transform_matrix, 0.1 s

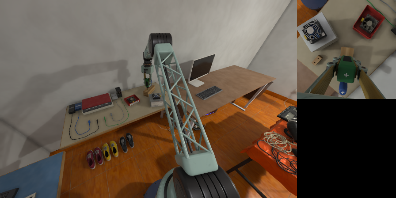R 1004 -304 149, 0 0 -100, 82 57 0, 41. Camera 56 171 796, 68 -35 -64, -46 -89 0
matrix: -0.570 0.821 -0.002 1.004 0.821 0.570 -0.001 -0.304 0.001 -0.002 -1.000 0.149; gripper: 0.041

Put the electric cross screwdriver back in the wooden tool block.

matrix: -0.570 0.821 -0.001 1.004 0.821 0.570 0.000 -0.304 0.001 -0.001 -1.000 0.144; gripper: 0.032
